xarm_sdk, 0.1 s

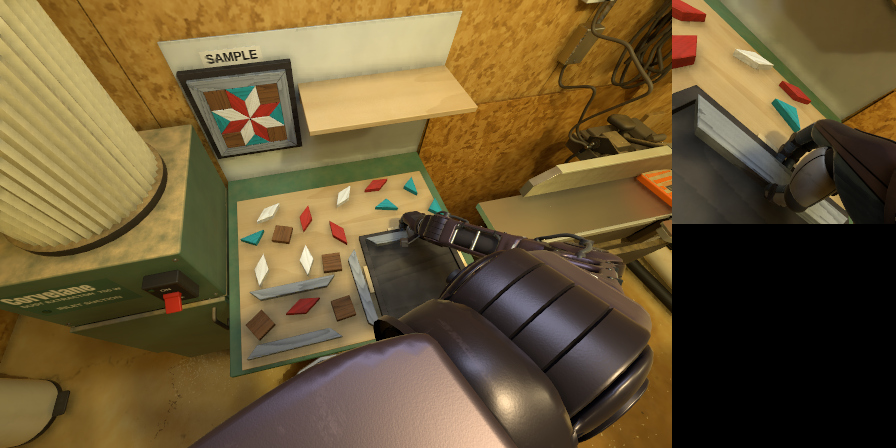R 347 -437 38, 0 0 -100, 93 -36 0, 22, tips 13 21 105, 20 55 105, 5 56 105, -9 36 47, -18 35 43. Base. Head -32 58. Camera 107 -39 758, 45 -28 -85, -53 -85 0
arm.set_servo_cartesian([347.3, -436.7, 37.8, 180.0, 0.2, 69.0])
arm.set_gripper_position(231)
arm.move_thumb(12.7, 20.8, 104.6)
arm.move_index(19.7, 55.1, 105.1)
arm.move_middle(5.1, 55.6, 105.1)
arm.move_ring(-8.9, 35.8, 46.7)
arm.move_little(-18.5, 35.1, 42.7)
base.move(0.0, 0.0, 0.0)
head.move(-31.9, 58.1)

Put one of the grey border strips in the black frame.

arm.set_servo_cartesian([347.5, -436.9, 39.9, 180.2, 0.2, 69.0])
arm.set_gripper_position(91)
arm.move_thumb(12.7, 23.3, 104.1)
arm.move_index(19.7, 54.2, 104.6)
arm.move_middle(5.1, 54.7, 104.6)
arm.move_ring(-9.1, 36.0, 46.4)
arm.move_little(-18.1, 35.1, 42.7)
base.move(0.0, 0.1, 0.0)
